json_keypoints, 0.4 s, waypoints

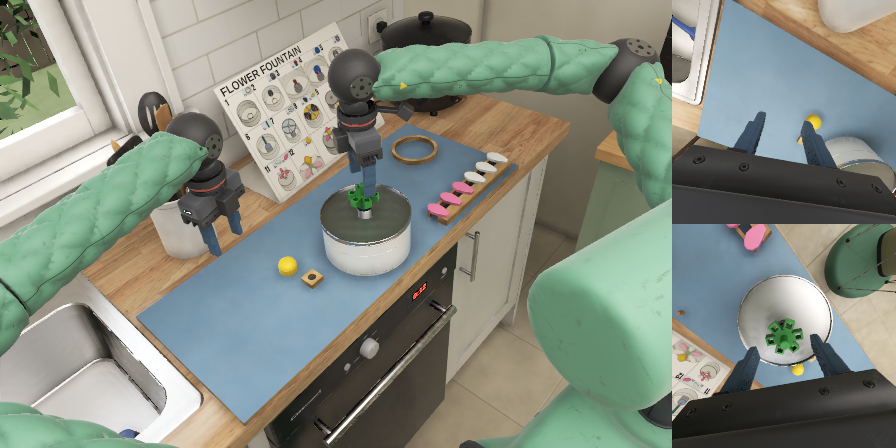R 676 5 190, 1 0 -100, -99 13 -1, 71. L 685 281 160, -1 0 -100, 56 -83 0, 50. Camera -57 337 799, 70 -26 -67, -42 -90 -10
{"right": {"points": [675.5, 5.0, 309.7, 721.5, -0.6, 190.0, 631.3, 10.9, 189.4]}, "left": {"points": [685.8, 280.9, 279.8, 705.0, 252.1, 159.7, 665.5, 310.1, 160.0]}}

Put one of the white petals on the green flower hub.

{"right": {"points": [686.9, -58.6, 321.0, 731.2, -45.0, 201.4, 644.3, -71.5, 200.7]}, "left": {"points": [686.0, 280.5, 279.4, 705.1, 251.6, 159.3, 665.6, 309.6, 159.6]}}
